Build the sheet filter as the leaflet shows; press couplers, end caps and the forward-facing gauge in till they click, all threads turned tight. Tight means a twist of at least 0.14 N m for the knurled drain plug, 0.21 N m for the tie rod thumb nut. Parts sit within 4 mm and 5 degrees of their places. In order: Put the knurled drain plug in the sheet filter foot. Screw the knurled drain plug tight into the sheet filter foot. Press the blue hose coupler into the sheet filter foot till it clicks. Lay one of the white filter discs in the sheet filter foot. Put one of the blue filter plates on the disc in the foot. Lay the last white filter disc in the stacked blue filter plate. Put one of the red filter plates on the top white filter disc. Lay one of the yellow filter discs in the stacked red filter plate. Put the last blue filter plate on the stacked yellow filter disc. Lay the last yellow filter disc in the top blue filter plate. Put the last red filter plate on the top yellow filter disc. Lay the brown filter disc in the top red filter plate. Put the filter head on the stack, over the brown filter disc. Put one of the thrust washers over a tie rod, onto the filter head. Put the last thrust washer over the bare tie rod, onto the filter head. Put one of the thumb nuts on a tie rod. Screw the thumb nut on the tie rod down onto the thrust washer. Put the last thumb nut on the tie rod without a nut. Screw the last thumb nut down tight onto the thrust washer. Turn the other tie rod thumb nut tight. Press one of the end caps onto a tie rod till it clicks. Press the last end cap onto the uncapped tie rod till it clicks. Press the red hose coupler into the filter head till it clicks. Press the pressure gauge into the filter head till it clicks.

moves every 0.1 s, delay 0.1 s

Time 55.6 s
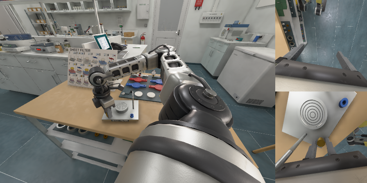C536 R458598327500600500564500424035e526532350 L388517220500600500453500412110e408495160 E438536

R499500500500484500500
R499500500500470500500
R500500500500463500500
R500500500500462500500
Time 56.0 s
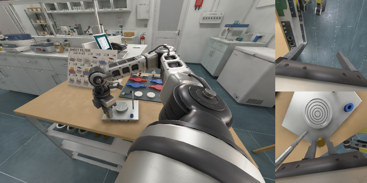C536 R458598327500600500580500440033e526533350 L388517220500600500453500412110e408495160 E438536

R500500500500462500500
R500500500500464500500e500498500
R500500500500477500500
hold
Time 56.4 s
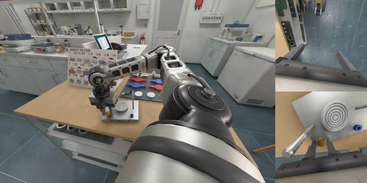C536 R458598327501600500600499491033e525533350 L388517220500600500453500412110e408495160 E438536

L500500500
hold
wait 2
R500500501
hold
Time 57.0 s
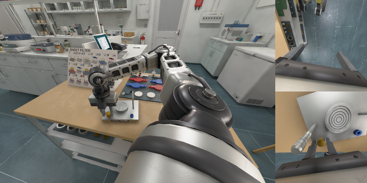C536 R458598327500600500600500498033e525533350 L388517220500600500453500412110e408495160 E438536

hold
hold
R500500500500500500467
hold
hold
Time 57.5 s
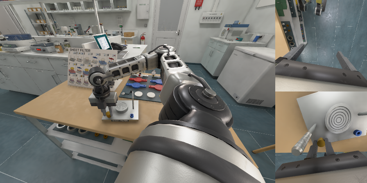C536 R458598327500600500600500498024e525533350 L388517220500600500453500412110e408495160 E438536

hold
R499500500500512500500
R499500500500532500500
R499500500500548500500
R499500500500554500500e500499500
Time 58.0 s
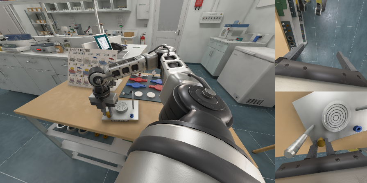C536 R458598327501600500598499478025e525533350 L388517220500600500453500412110e408495160 E438536

R500500500500543500500
R500500500500522500500
hold
R500500501500502500500
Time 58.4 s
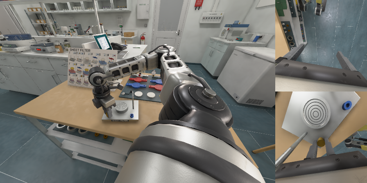C536 R458598327500600500571500429025e526533350 L388517220500600500453500412110e408495160 E438536

hold
hold
R500500501500501500510
hold
hold
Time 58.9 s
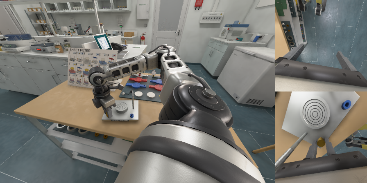C536 R458598327500600500570500428035e526533350 L388517220500600500453500412110e408495160 E438536

hold
R500498499
R500490500501499499500
R500480500502497498500
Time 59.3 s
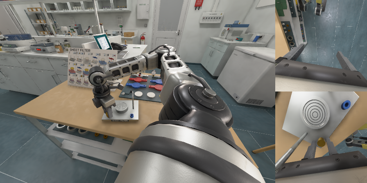C536 R458598327500600500569500428035e526533350 L388517220500600500453500412110e408495160 E438536

R502465502503494497500
R503452504504492497500
R505446507504492496500e499481498
R509447511505492496500e500482497
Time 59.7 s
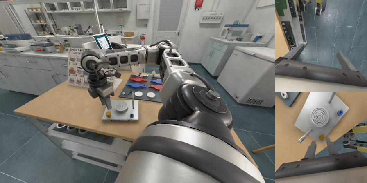C536 R459581328504600505576500435035e525529350 L388517220500600500453500412110e408495160 E438536

R515455518505492496500e508488497
R519465523504493496500
R518481523503495497500
R516496520503496498500
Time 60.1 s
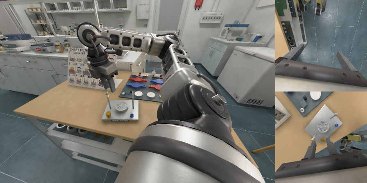C536 R466563336508599512582500443035e528523349 L388516220500600500453500412110e408495160 E438536

R521504525504495498500
R528507532505494497500
R533508537505493497500
R533508536505493497500
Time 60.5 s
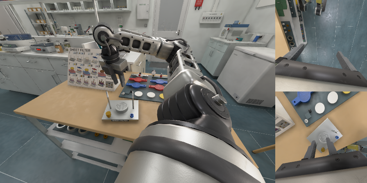C536 R476564348510598518587500450035e538528348 L388516220500600500453500412110e408495160 E438536

R527506528504494498500
R520504520503495498500
R522505522504495498500
R529506529505494498500
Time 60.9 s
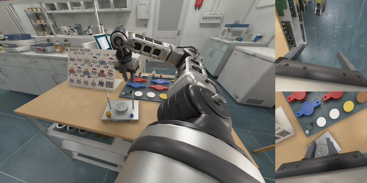C536 R487567359511596524591500458035e549535345 L388516220500600500453500412110e408495160 E438536

R535507534505493498500
R535507534505493498500
R527506527505495499500e518514487
R520505520504496499500e513513490
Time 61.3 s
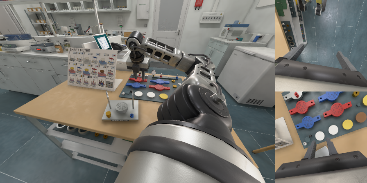C536 R502570373511594532594500467035e560541339 L388516220500600500453500412110e408495160 E438536

R522505523504495499500
R528506529504494499500
R534507533505493499500
R534507534506493499500e516511484
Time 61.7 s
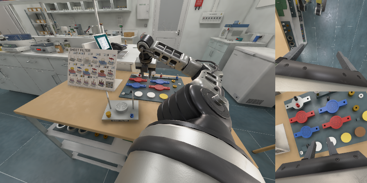C536 R514573386509592539597500476035e568547331 L388517220500600500453500412110e408495160 E438536

R528505528505494499500e511510488
R520504521504495499500
R521504522504495499500
R527505527505495499500
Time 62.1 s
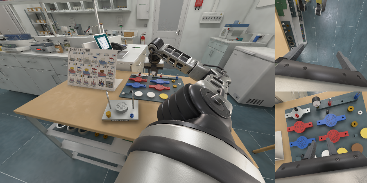C536 R524575395508589544599500483035e572550328 L388516220500600500453500412110e408495160 E438536

R533507533506493500500e507508490
R534508535506493500500e506508491
R528506528505494500500e503505495
R520503520504495499500
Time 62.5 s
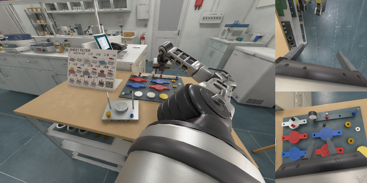C536 R538578409504586551600500493035e575552324 L388516220500600500453500412110e408495160 E438536

R521504521504495500500
R527506527505495500500
R533507533506494500500e497503503
R536507537506492500500e493503507
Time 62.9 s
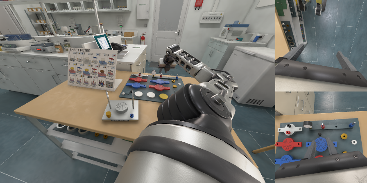C536 R548580419500582557600500501035e575553323 L388517220500600500453500412110e408495160 E438536

R537507539506491501500
R536507537506492501500
R528505529506494500500
R518503519504496500500
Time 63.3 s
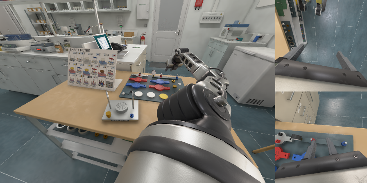C536 R564583435492578563599500512035e571552328 L388517220500600500453500412110e408495160 E438536

R508501510
R502500504501500500500
R500499501
hold
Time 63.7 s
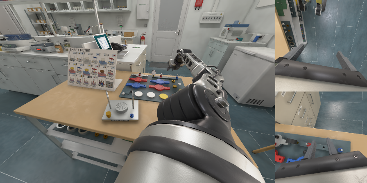C536 R568584438490576565599500515035e568550331 L388517220500600500453500412110e408495160 E438536

B500500499
B500500490
B500500476
R501501500 B500500467
L500500501 B500500472
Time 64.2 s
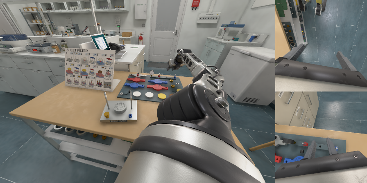C536 R568584438490576565599500515035e568550331 L388517220500600500453500412110e408495160 E438536

hold
R498499500 L500500499
L500500499
R500500500
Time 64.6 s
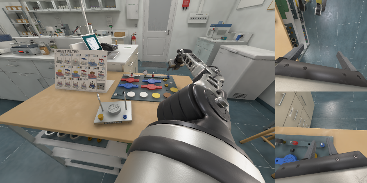C536 R568584438490576565599500515035e568550331 L388517220500600500453500412110e408495160 E438536

hold
hold
R500506500500500500487
R500513501
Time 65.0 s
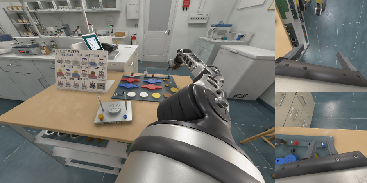C536 R568584438490576565599500515035e568550331 L388517220500600500453500412110e408495160 E438536

R500520501
R500523501
R501520501
R500513500
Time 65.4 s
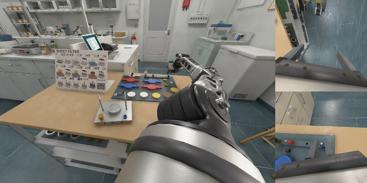C536 R568593439490576565599500515022e568552331 L388517220500600500453500412110e408495160 E438536

R499506500
hold
hold
hold
R500500500500500500478
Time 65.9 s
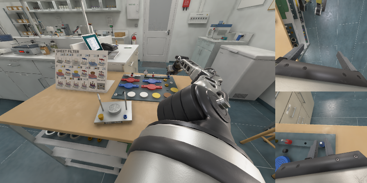C536 R567595439490576565599500515022e567552331 L388517220500600500453500412110e408495160 E438536

hold
hold
hold
R500496500500499500500
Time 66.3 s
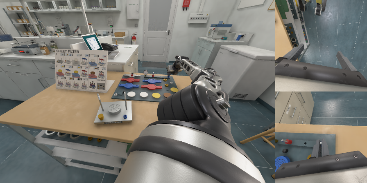C536 R567595439490576565599500515005e567552331 L388517220500600500453500412110e408495160 E438536

R499487499500496500500
R493479493500492500500
R483476482500488500500e513505487
R480480476500487500500e515510483
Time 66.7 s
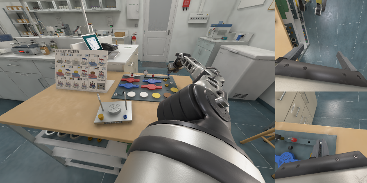C536 R565589437485576564597500523005e568551331 L388517220500600500453500412110e408495160 E438536

R483487479500490500500
R482493479500491500500
R476494474500489500500
R472493468500487501500e511511483
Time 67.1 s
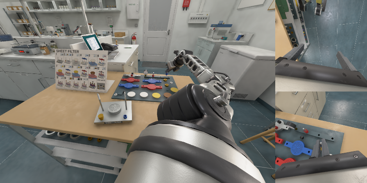C536 R557583427476575561593499538006e574555324 L388516220500600500453500412110e408495160 E438536

R469492465499485501500e510510482
R472493468499486500500e508507485
R480495476499490500500e505505490
R481496478500491501500
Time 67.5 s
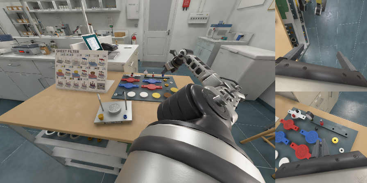C536 R545580413464576555583499555006e579558316 L388517220500600500453500412110e408495160 E438536

R475494472500488501500
R471492466500486500500e505504489
R471492465499485500500e504505490
R475494470499487500500e503503493
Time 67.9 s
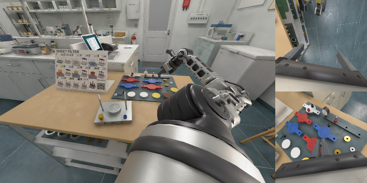C536 R534577401455575548573499569006e581561311 L388517220500600500453500412110e408495160 E438536

R481495477499491500500e502503495
R480494477500491500500e501503496
R475493470500487500500e501503495
R471492465500485500500e501502496
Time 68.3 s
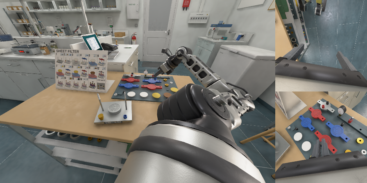C536 R525575390448576540561499579006e582562309 L388516220500600500453500412110e408495160 E438536

R472493466499486501500e501501497
R476494471499489501500e500501499
R482495477500491500500e500501500
R481494476500490500500e499500502
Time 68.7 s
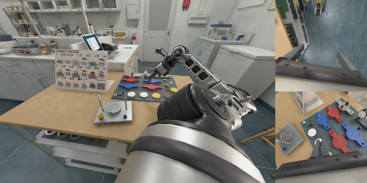C536 R514572376442576529545500589006e582563307 L388517220500600500453500412110e408495160 E438536

R474492468500486500500e499499503
R471492464500485500500e497500505
R474493468500487500500
R479494473499490500500
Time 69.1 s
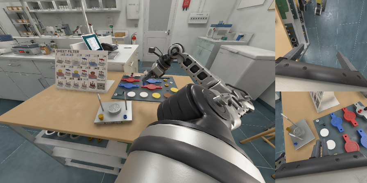C536 R503569363437576518527499596006e582563308 L388517220500600500453500412110e408495160 E438536

R483495477499491500500
R481494473500489500500e497499507
R474493464500486501500e494499511
R473492460500485500500e494498513
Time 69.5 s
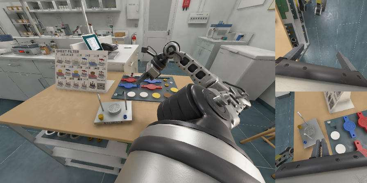C536 R494566351435576508512500599006e581561311 L388517220500600500453500412110e408495160 E438536

R477493463500486500500
R482496469499489500500
R486499475499491500500
R487508476500490500500
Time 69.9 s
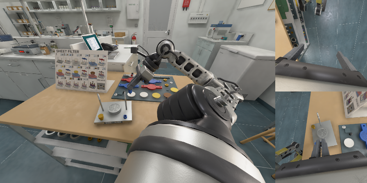C536 R485564336435576495493500600006e578559316 L388517220500600500453500412110e408495160 E438536

R485524473500486501500e499503500
R487538475500484501500e500505496
R492546483500483500500e501503496
R497543490500486500500e502501496
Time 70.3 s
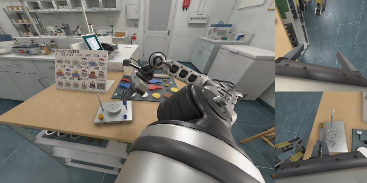C536 R479575326437576482472500596006e578559317 L388516220500600500453500412110e408495160 E438536

R500532496500490500500e501501498
R501519499500494500500
R500508500
R500502500
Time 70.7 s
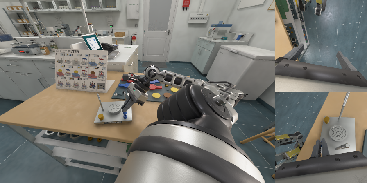C536 R478588324440575473460500591006e578559316 L388516220500600500453500412110e408495160 E438536

hold
hold
R500503500
R500506500
R500508500
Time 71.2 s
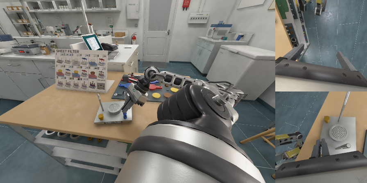C536 R478589324440576474460500591006e579559316 L388516220500600500453500412110e408495160 E438536

R500509500
R500511500
R500513500
R501513500
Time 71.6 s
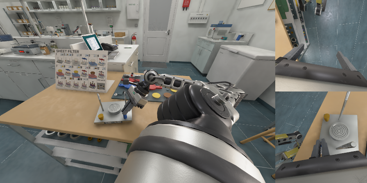C536 R478592324440575474460500592006e579559315 L388516220500600500453500412110e408495160 E438536

R501516500e500503498
hold
hold
hold
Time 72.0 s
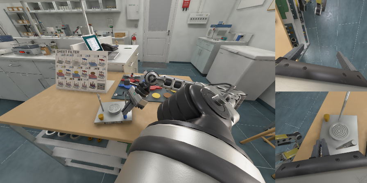C536 R478592325438574473460499591006e579560315 L388517220500600500453500412110e408495160 E438536

R500511500
R501506500
R501502500
R500498500
R500497500
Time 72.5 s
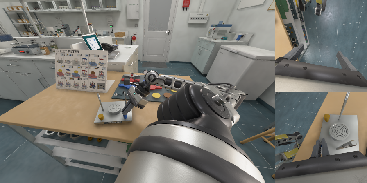C536 R478592324439574473460500592006e579560314 L388517220500600500453500412110e408495160 E438536

hold
hold
R500500500500500500500
hold
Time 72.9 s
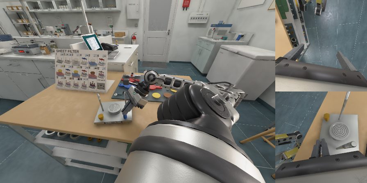C536 R478592324440575473460500591006e579559315 L388516220500600500453500412110e408495160 E438536

hold
hold
R500500500500500500511
hold
hold
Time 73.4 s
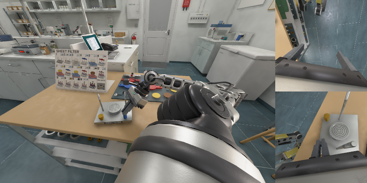C536 R478592324440575473459500591006e579559315 L388517220500600500453500412110e408495160 E438536

hold
R500499500
R501492500501500498500
R501482500502499496500
R502468502503499493500e488491519
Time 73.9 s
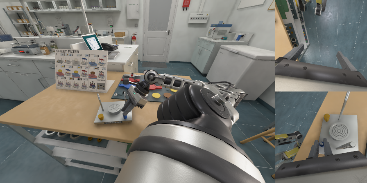C536 R478591324440576474460500591017e579559316 L388517220500600500453500412110e408495160 E438536

R502456504504499490500e482487528
R503452509505499488500e477482533
R505453515505498488500e474478533
R505468520504499491500
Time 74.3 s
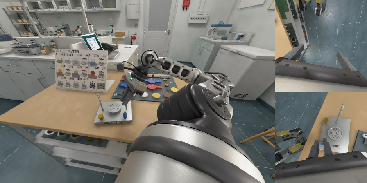C536 R480574326452585478458500591017e572553326 L388516220500600500453500412110e408495160 E438536

R505487522503499493500
R506502527503499494500
R508509532504499493500
R510513530504499493500
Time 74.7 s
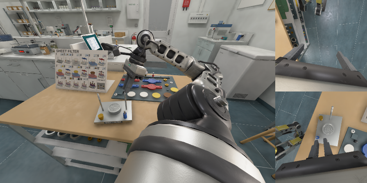C536 R482566336462591481457500590017e566547333 L388516220500600500453500412110e408495160 E438536

R511513524503499494500
R512515521503499494500
R514517521504499494500
R514516518503500494500e502503498
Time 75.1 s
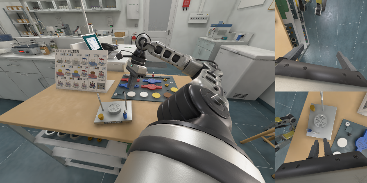C536 R487571347472595485455501589017e566545334 L388516220500600500453500412110e408495160 E438536

R513513515503500495500
R512514516503499495500
R515517519503499494500
R515517520503500494500
